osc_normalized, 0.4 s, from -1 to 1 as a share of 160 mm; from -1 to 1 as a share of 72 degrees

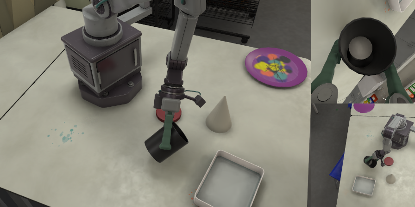R 356 -79 88, 31 -48 -82, 55 -61 57, 77. Camera 691 -449 782, -48 47 -74, 70 71 0

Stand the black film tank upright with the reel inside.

[0.020, -0.058, 0.007, 0.136, -0.292, -0.424, -0.35]
